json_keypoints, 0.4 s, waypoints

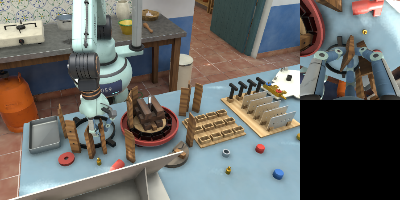R 498 -122 112, 0 5 -100, -1 -100 -5, 20, tips 0 -18 147, 14 9 147, -16 10 147. Base. Camera 1129 -180 687, -75 29 -59, 36 93 1
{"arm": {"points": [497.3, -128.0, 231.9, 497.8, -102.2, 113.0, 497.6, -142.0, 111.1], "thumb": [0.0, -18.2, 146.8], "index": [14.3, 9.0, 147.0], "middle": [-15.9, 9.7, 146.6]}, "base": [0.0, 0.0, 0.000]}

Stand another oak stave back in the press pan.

{"arm": {"points": [497.4, -128.0, 232.0, 497.9, -99.2, 113.2, 497.7, -145.0, 111.0], "thumb": [0.0, 15.6, 123.2], "index": [-21.9, -13.3, 114.1], "middle": [20.4, -12.5, 115.6]}, "base": [0.1, 0.0, 0.000]}
